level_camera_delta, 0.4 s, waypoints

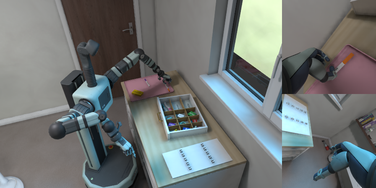R -167 1033 812, 1 100 0, 82 -1 -58, 61, tips 13 -11 103, 12 90 104, 5 37 62, -8 34 55. L 143 1231 1750, 0 100 1, -97 0 -23, 10, tips 14 -23 90, 15 -56 91, 6 -36 62, -8 -34 55. Base. Camera 2025, -5 60 79, 100 9 0

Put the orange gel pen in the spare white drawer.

R500500500500500500499t500500500i500500500m500500500r500501500 L499549501500500500501t500500500i500500500m500500500r500500500 B500500500
